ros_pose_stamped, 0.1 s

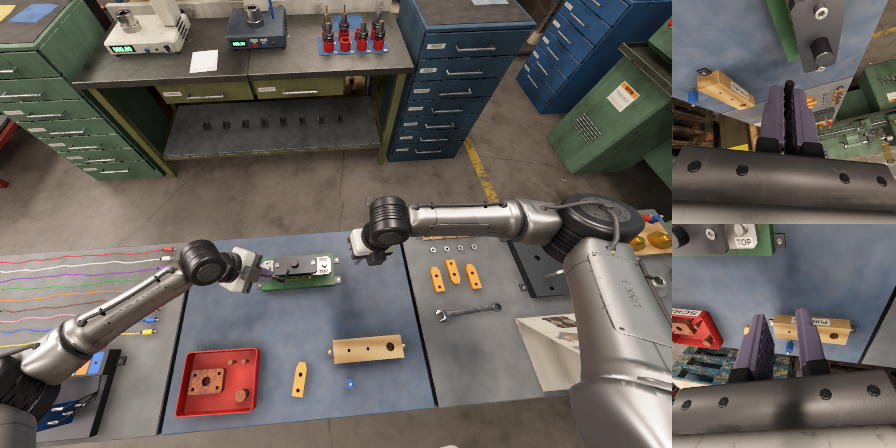R 421 -118 1109, 0 20 -98, 0 -98 -20, 24. L 437 138 1054, 0 -51 -86, 83 -48 28, 6. Base. Camera 223 -12 1691, 45 -9 -89, -19 -98 0
right_pose: {position: {x: 0.4206, y: -0.1179, z: 1.1088}, orientation: {x: -0.995, y: 0.001, z: -0.001, w: 0.103}}
right_gripper: {position: 0.0236}
left_pose: {position: {x: 0.4369, y: 0.1377, z: 1.0539}, orientation: {x: 0.850, y: 0.454, z: -0.127, w: 0.233}}
left_gripper: {position: 0.0059}
base: {forward: 0.0000, left: 0.0000, turn_left: 0.000}

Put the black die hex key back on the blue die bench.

right_pose: {position: {x: 0.4253, y: -0.1453, z: 1.1009}, orientation: {x: -1.000, y: 0.001, z: 0.001, w: 0.013}}
left_pose: {position: {x: 0.4630, y: 0.1900, z: 1.0423}, orientation: {x: 0.936, y: 0.298, z: -0.059, w: 0.180}}
left_gripper: {position: 0.0000}
